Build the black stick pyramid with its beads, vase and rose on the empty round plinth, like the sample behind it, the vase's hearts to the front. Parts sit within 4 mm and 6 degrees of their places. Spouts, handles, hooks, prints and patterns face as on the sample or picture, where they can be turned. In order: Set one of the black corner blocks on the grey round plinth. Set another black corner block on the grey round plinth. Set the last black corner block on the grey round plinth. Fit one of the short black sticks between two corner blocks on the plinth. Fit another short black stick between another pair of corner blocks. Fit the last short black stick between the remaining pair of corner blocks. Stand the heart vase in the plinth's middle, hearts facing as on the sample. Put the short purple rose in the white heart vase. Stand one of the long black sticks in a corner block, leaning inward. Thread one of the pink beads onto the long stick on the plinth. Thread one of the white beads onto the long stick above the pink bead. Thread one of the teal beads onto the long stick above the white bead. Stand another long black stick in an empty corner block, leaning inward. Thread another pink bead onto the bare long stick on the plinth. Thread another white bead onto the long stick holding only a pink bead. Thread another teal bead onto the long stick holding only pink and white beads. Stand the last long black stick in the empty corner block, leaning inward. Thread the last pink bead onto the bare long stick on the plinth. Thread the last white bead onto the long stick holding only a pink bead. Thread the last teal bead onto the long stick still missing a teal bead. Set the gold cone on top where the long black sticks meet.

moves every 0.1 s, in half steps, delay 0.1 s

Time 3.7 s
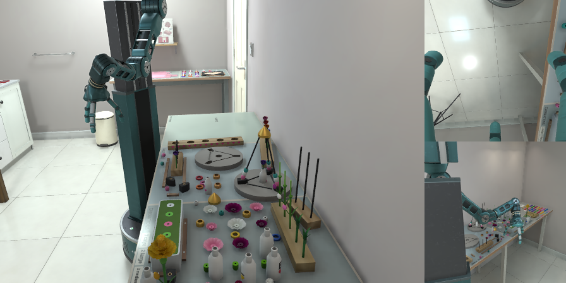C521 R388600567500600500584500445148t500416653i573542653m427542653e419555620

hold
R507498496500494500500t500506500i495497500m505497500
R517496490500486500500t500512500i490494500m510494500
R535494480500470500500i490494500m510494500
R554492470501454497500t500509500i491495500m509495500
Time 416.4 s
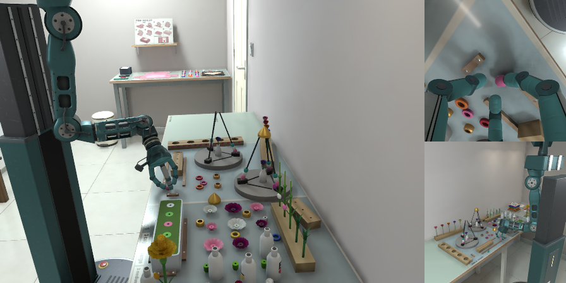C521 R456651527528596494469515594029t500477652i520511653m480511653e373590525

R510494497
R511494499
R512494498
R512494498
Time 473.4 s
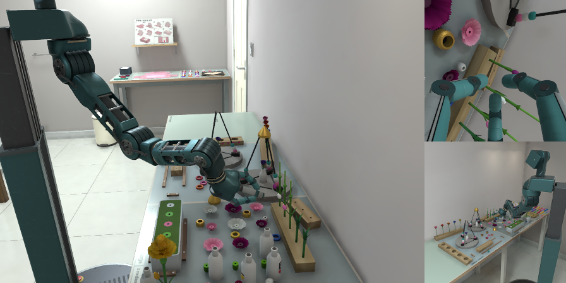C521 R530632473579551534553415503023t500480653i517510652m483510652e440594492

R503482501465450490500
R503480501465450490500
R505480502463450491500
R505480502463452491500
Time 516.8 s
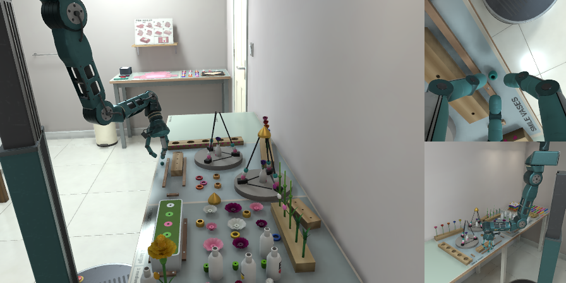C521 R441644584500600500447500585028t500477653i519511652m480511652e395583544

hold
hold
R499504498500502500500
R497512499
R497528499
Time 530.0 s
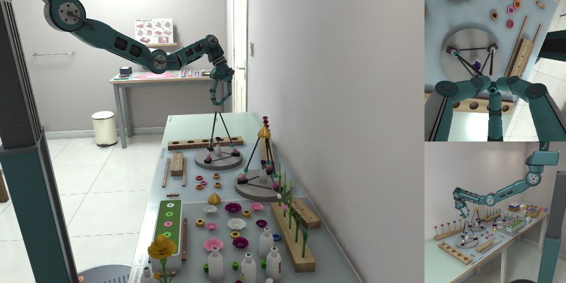C521 R505590592479594473402482512012t500484652i509505652m486508653e446543573

R500504500500498500500
R498500501
hold
hold
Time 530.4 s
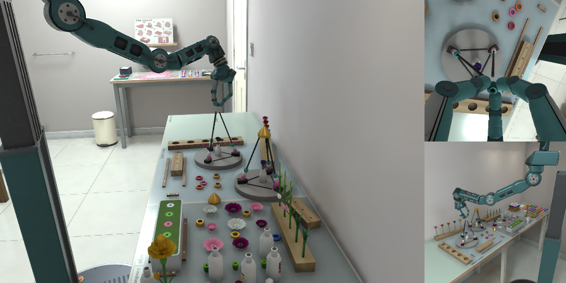C521 R506590592480594472402482510012t500484652i509505652m486508653e447542572

hold
R499508498500498500500
R497516495500496500500
R494520494501494502500
R494522494501494502500
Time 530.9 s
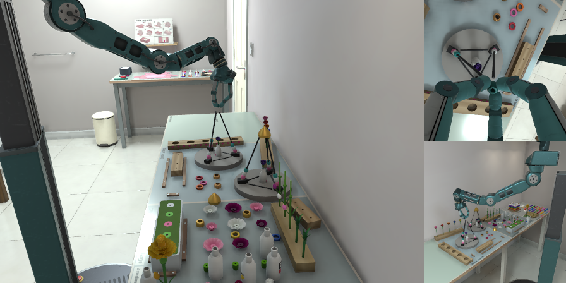C521 R505592592480594472402482509012t500484652i509505652m486508653e446543572

R497518495501496502500
R498514497
R498512497
R498512497
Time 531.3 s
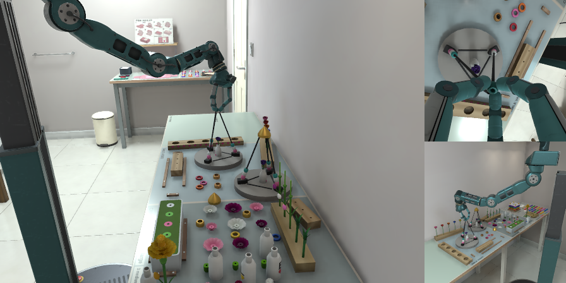C521 R505596591480594472402481506012t500484652i509505652m486508653e445546571

R497514495
R494518494502500499500
R493524492504500495500
R494528490508502493500
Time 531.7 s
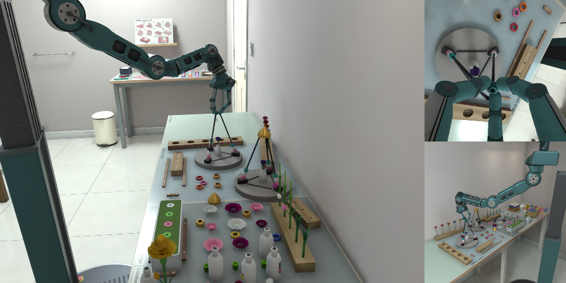C521 R504599590480594472402481506012t500484652i509505652m486508653e444548569

R493528488513502490500
R492526491516502488500
R492526491518502487500
R493526488518504487500
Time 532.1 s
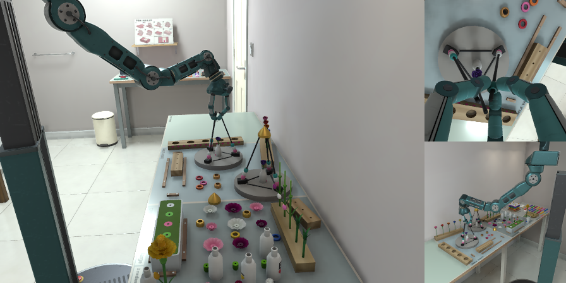C521 R503605588486597481401487505011t500484652i509505652m486508653e438557564

R491526489518504487500t500500501i500500501m501500500
R492526491518502487500
R494526490516502488500t500501501
R491528489516504488500t500503500m502499499
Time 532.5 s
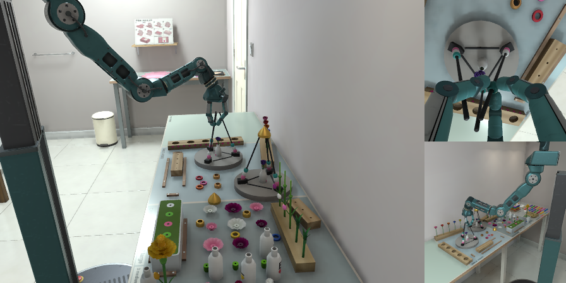C521 R501611586496600495400496506013t500483653i509505653m485508653e431567557

R491528489517504486500t500504498i498499499m502499498
R491528489517502486500t500505496m503498497
R491534489516502488500
R490540487513502490500
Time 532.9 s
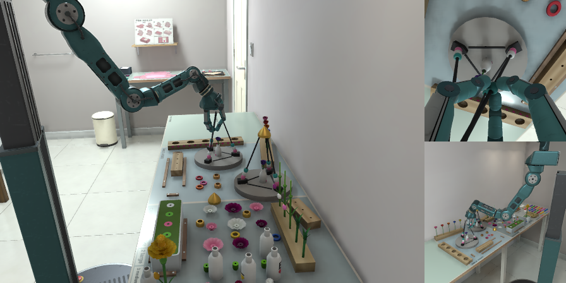C521 R500617584506600508400505509012t500484653i509505653m485509653e422574550

R492542486t500499501i500500499m503498500
R493538488502500499500t500498502m504498501
R496522493t500498503m506497501
R497508499t500500502m506496500
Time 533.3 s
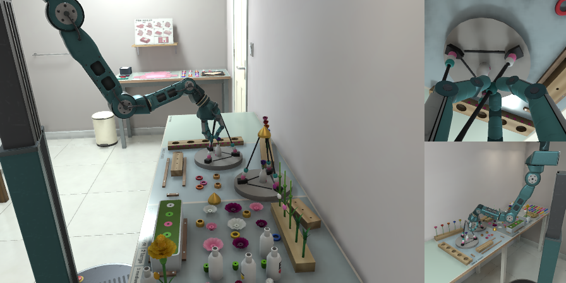C521 R498625582510599514401509510013t500483653i509505652m485509653e417577545

Rt500503500m506496498
R500500500t500506497m505497496
hold
hold
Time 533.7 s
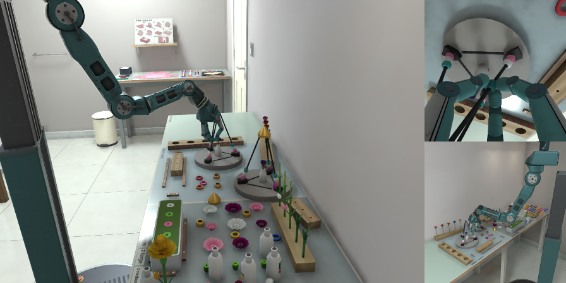C521 R498626581510599514401509510012t500481655i509505652m488507654e416578545

Rt500504497i500500501m498501499
Rt500505495m497502498
R497504499t500506495m497502498
R493512495t500505496m500500498
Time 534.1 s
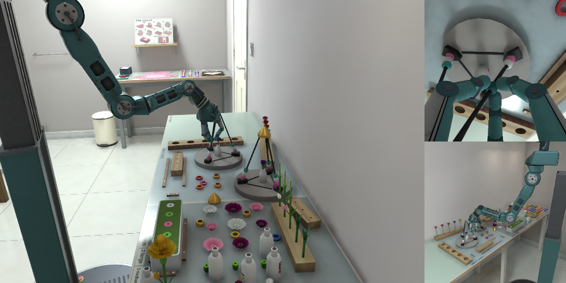C521 R498626581510599514401509510013t500484652i509505653m484509653e416578545

R490524490t500503499m503498499
R490536487t500500502m508496499
R491538489
R492530491
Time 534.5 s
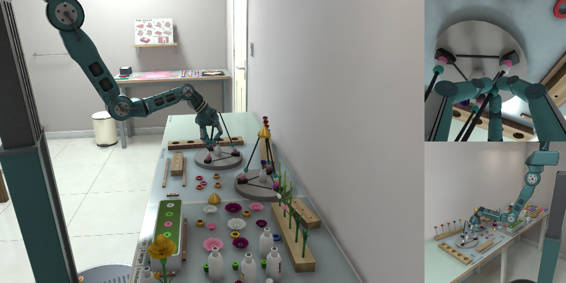C521 R496631580510599514401509510013t500486650i509505653m483510652e414579544

R497516495
R499506498
hold
hold
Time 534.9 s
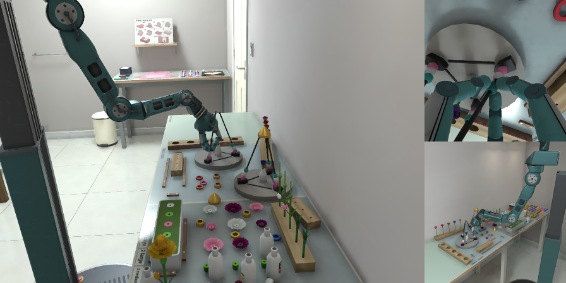C521 R495636578510599514401509510012t500484653i509505653m485508653e413579543

hold
Rt500501500m501500500
Rt500501500
Rt500499500i501501500m499500500
Rt500498500i502501500m499501500
Rt500497499i503502500m498501499
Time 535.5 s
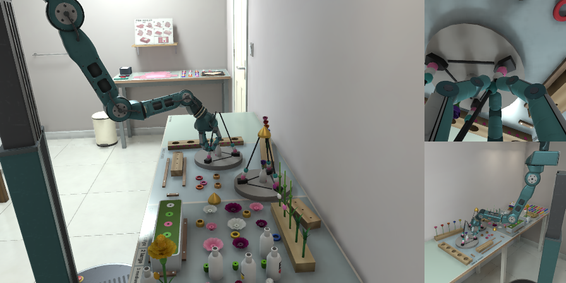C521 R495636578510599514401509510013t500483653i509505653m485509653e413579543

hold
Rt500499500i503502500
Rt500501500i505503500m501500500
hold
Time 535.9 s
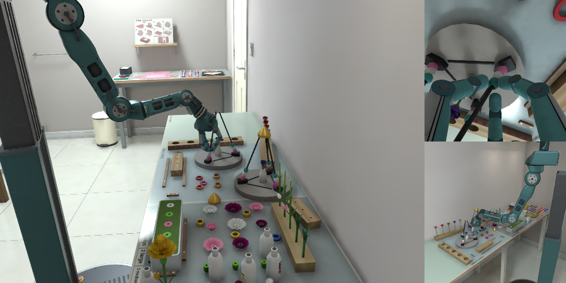C521 R495636578510599514401509510019t500480652i512507653m483510652e413579543

hold
R498496497t500495500i505503500m496502500
R493488492t500490500i509505500m491505500
R490478487t500485500i513508500m487508500
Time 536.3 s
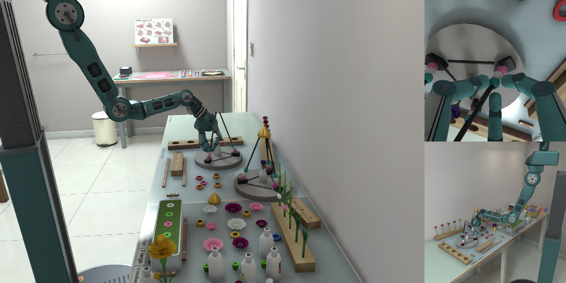C521 R495635578510599514401509510021t500481652i517510653m484510652e413579543

R490472478500502500500t500486500i513507500m487507500
R495478450498508501500
R499490420497516504500
R505504403496520505500
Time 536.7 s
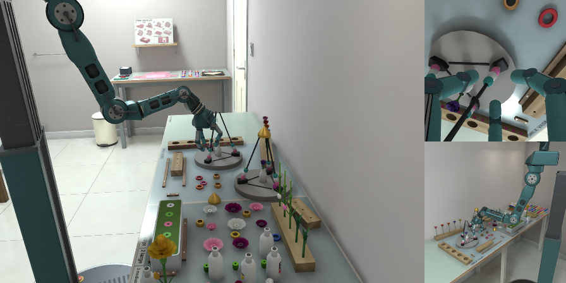C521 R493630572510599513401509512053t500465652i530517653m470517652e410581540

R510514396494520506500
R511516393494520506500
R511514393494520506500
R512512395494520506500
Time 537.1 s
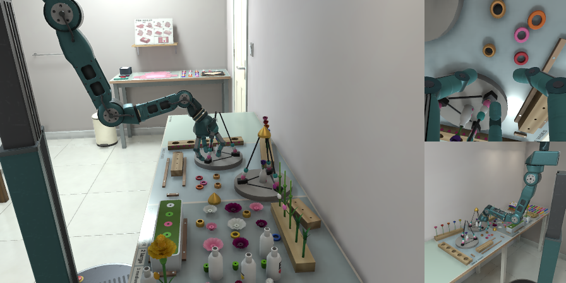C521 R495632550508599509404505527056t500463652i532518653m468518652e409581535

R512512395494522506500
R510514396494520506500
R509512394494520506500
R508512397494520506500
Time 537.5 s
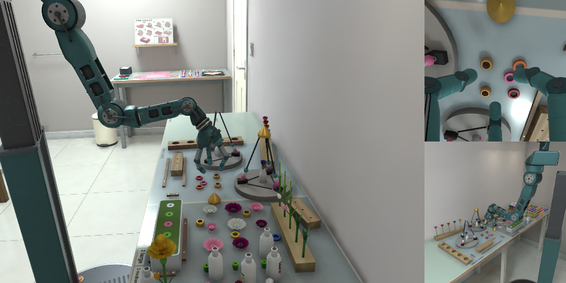C521 R497635526504600504409502541056t500463652i532518653m468518652e413580530

R506512405494518506500
R505516431496514505500
R503518460497510502500
R502512483
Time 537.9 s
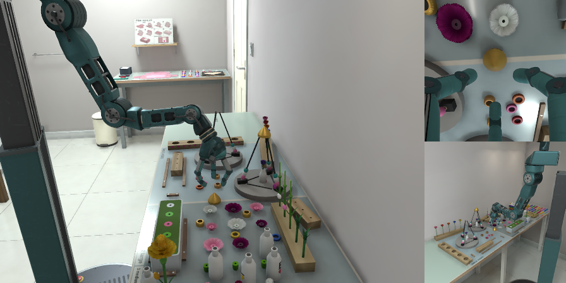C521 R499638506500600501415499553056t500463652i532518653m468518652e418578525

hold
hold
R498500501
R498502501
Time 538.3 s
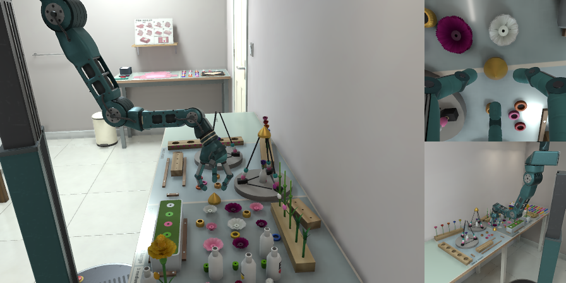C521 R499640504500600500416500555056t500463652i532518653m468518652e419578524

R499514498
R498528497
R498546497
R500558500
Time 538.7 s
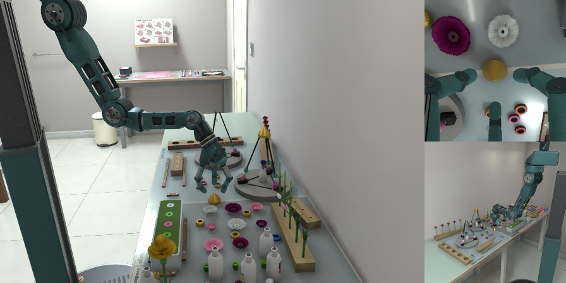C521 R498643504500600500416500555056t500463652i532518653m468518652e419578524

R500550500
R500534500
R500516500
R500504500
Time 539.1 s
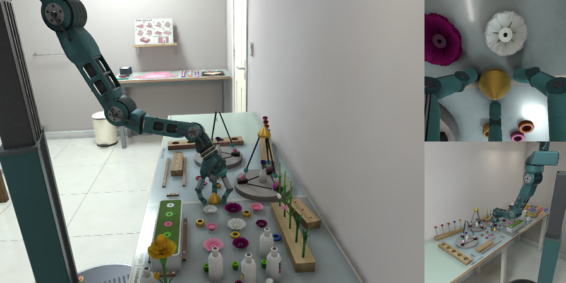C521 R498654503500600500416500555056t500463652i532518653m468518652e421577524

hold
hold
Rt500505500i496497500m504498500
hold
Rt500505500
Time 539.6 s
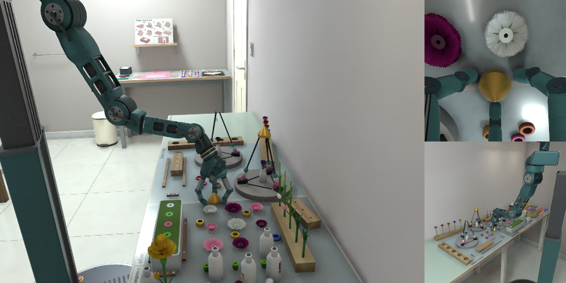C521 R498654503500600500416500555056t500464652i532518653m468518652e421577524

Rt500505500i495497500m504498500
Rt500505500m504498500
Rt500505500i496497500m504498500
Rt500505500i495497500m504498500
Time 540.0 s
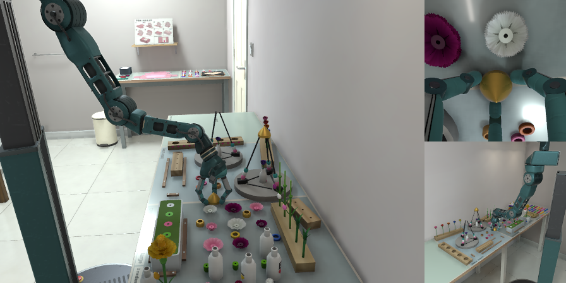C521 R498654503500600500416500555045t500471652i528516653m473516652e421577524

Rt500502499i495497499m504498499
Rt500507497i489494496m510494496
Rt500511495i483490493m516491493
Rt500512495i483490492m517490493
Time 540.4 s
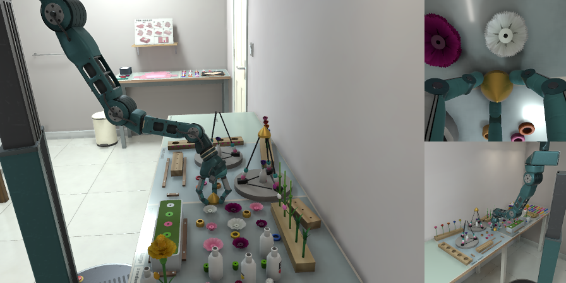C521 R498654503500600500416500555042t500473652i526515653m474515652e421577524

hold
hold
R498494501
R500484500
R498470501t500507498i488494496m512494496
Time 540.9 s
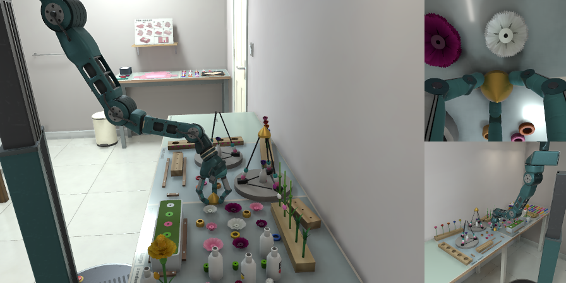C521 R499653503500600500416500555036t500476651i524514651m476514651e421577524

R500460504501502502500t500502500i497499500m503499499
R506446527500504504500m498501501
R513434552498504505500t500501501i501501502m499501502
R515438572498504505500t500496503i505503504m495503504
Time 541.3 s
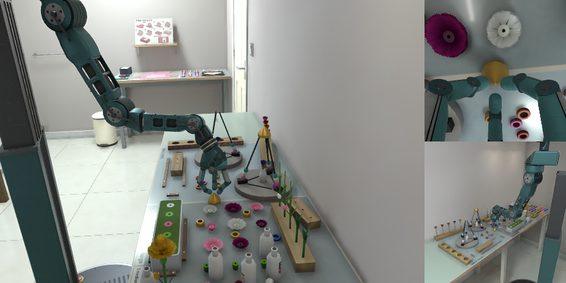C521 R499644506499600500417499556021t500481650i516509649m484509649e420578525

R508464551t500500502i501501503m498501503
R504488519t500501502i500500502m500500502
Rt500504501i497498501m503498501
Rt500504500i496498500m504498500
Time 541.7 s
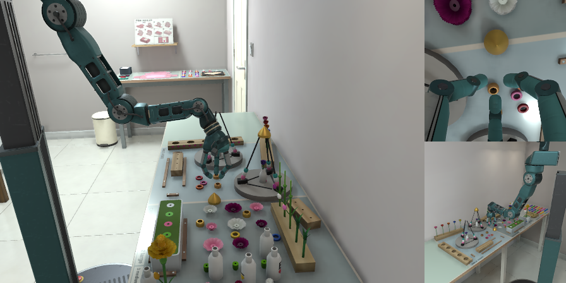C521 R501636516497600499418498558025t500480652i518511652m481511652e422577528

Rt500505500i496498500m504498500
Rt500505500i495497500m505497500
Rt500505500
Rt500505500i495497500m504497500
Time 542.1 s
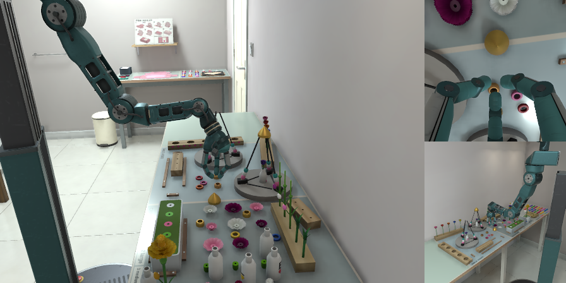C521 R501636515497600500418498558015t500485653i514508653m485508653e422577528

Rt500505500i495497500m505497500
Rt500505500i495497500m505497500
Rt500501500i500500499m501500500
R499502494t500491500i506504500m494503500
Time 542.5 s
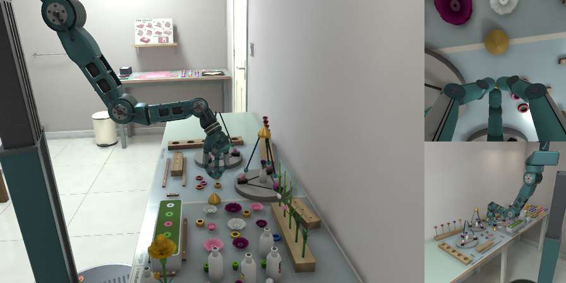C521 R501636515497600499418498558003t500491653i509505653m491505653e422577528

R496504481t500485500i512507500m489507500
R491510464501496497500t500481500i515509500m485509500
R488516447502496495500t500481500i517510500m483510500
R489516449502496495500t500485500i514508500m486508500
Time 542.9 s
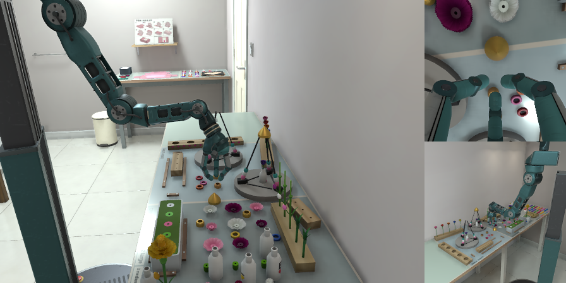C521 R500637511497600500418498556025t500478653i518510653m482510653e421577527

R491514464
R495510482
R500504496
hold
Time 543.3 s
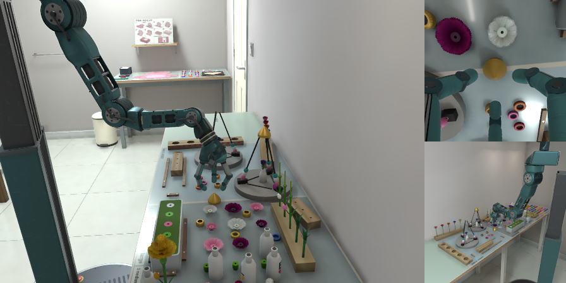C521 R498640503500600500416499555055t500464653i531518653m469518653e419578524

hold
R500512500499500498500
R500530500
R498550501
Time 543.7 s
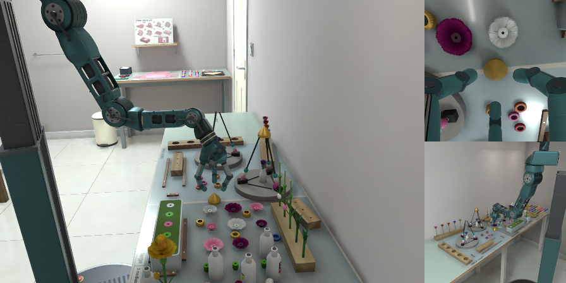C521 R499641503500600500416500555056t500463653i532518653m469518653e419578524

R501558502
R501550502
R498534501
hold
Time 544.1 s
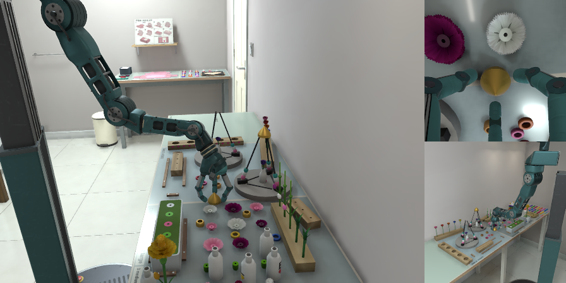C521 R499652503500600500416500555056t500463653i532518653m469518653e421577524

R500504500
hold
hold
Rt500504500i498499500m502499500
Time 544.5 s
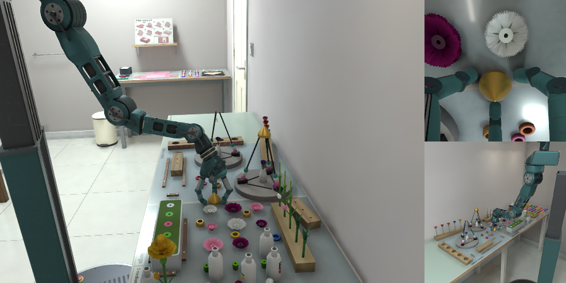C521 R498654503500600500416500555056t500463653i532518652m469518652e421577524

Rt500506500i496498500m504498500
hold
Rt500504500i496498500m504498500
Ri499500500m501500500
Rt500514495i484491494m516491494
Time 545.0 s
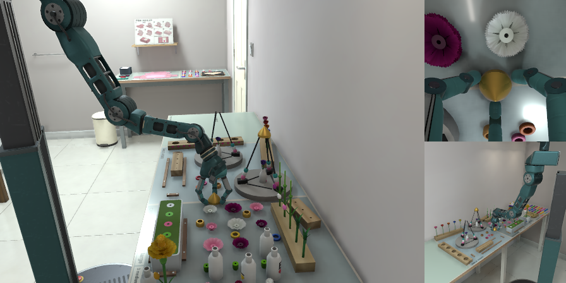C521 R499654503500600500416500555048t500469653i529517652m471517652e421577524

Rt500525489i470483485m530483485
Rt500525488i469482483m531482483
Rt500518492i478487489m522487489
Rt500511496i486492494m514492494
Rt500504499i494497498m506497498
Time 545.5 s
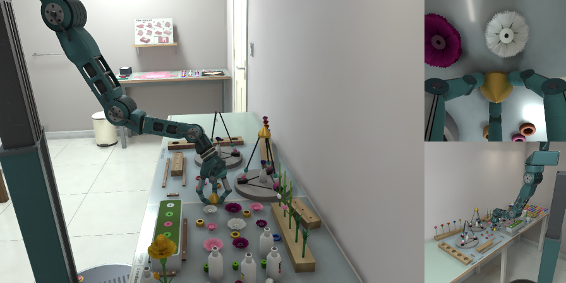C521 R499654503501600500416501555038t500474651i525514651m476514651e421577524

Rt500501500i498499500m502499500
R500500500i498499500m502499500
R500498500i497498499m503498499
R500496500
R500494500i497498499m503498499
R500494500i498499500m502499500
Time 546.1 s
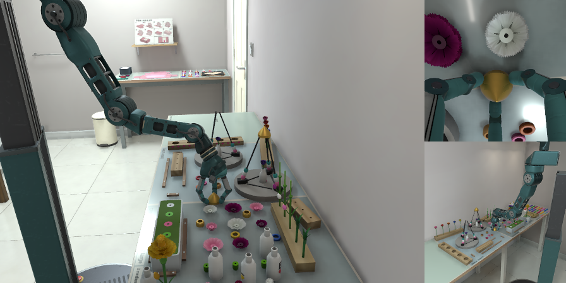C521 R499653503500600500416500555040t500473652i526515652m474515652e421577524

R500496500i498499500
R500496500t500501500i499499500
hold
Rt500498500
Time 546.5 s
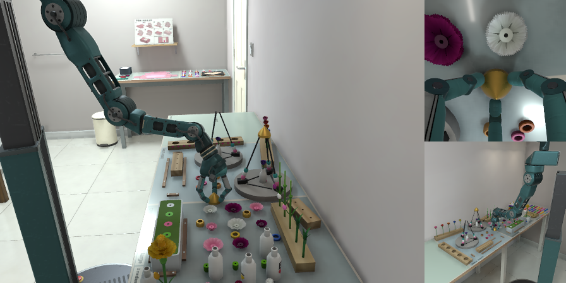C521 R499652503500600500416500555037t500475652i524514652m476514652e421577524

Ri500500501
Rt500497500i501500500m499500500
R500492500
R500482500t500498501i501501501m498501501
R500478500i501501501
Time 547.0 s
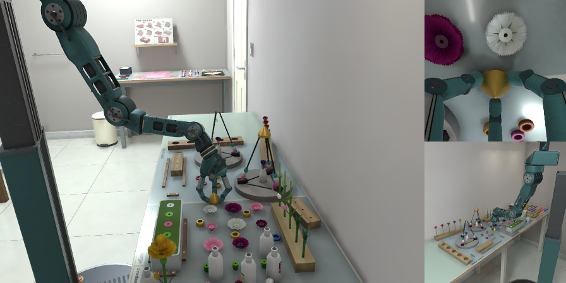C521 R499651503500600500417500555039t500472652i524514652m476514652e421577524

R498486501
hold
R500500500
R500500500
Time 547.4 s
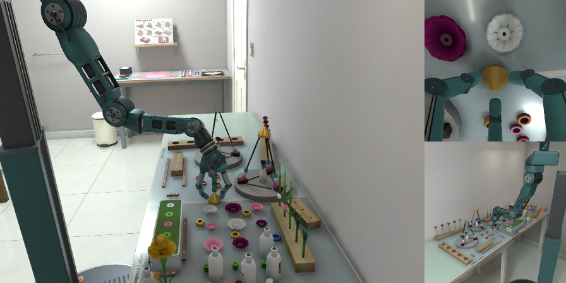C521 R498648503500600500416500555042t500471653i526515653m474515653e420578524

R500492500
R498482501
R500484500
R500492500
hold
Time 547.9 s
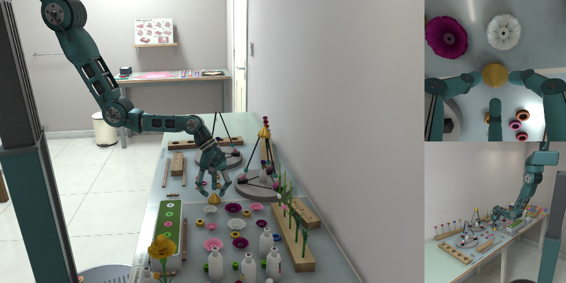C521 R498646504500600500416500555042t500471653i526515653m474515653e419578524

hold
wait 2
Rt500499500i501501500
Rt500489503i509505503m491505503
Rt500474504i526515504m474515504
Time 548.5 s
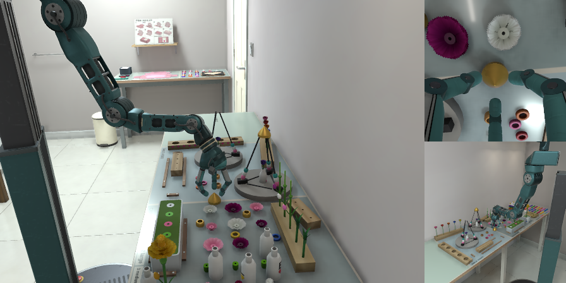C521 R498646503500600500416500555043t500470653i526515653m474515653e419578524

Rt500457502i539523501m460523501
Rt500459498i539522497m461522497
Rt500472496
Rt500484496
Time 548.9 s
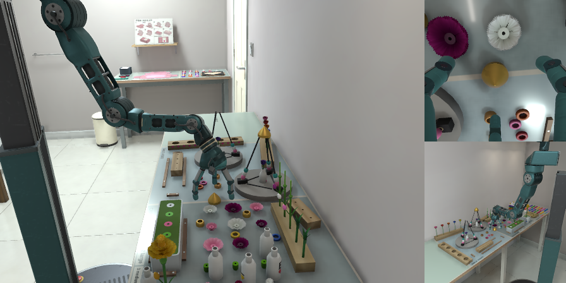C521 R498646503500600500416500555134t500425655i565538655m435538655e419578524

Rt500492498
hold
Rt500499500
Rt500501500
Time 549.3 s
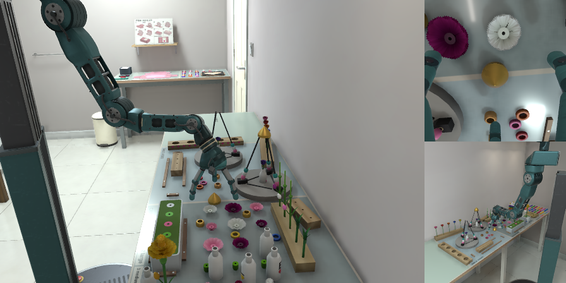C521 R498646503500600500416500555148t500414652i572542653m428542653e419578524

Rt500507500i497498500m503498500
Rt500512500i492496500m508495500
Rt500512500i490494500m510494500
Rt500510500i491495500m509495500
Rt500507500i491495500m509495500
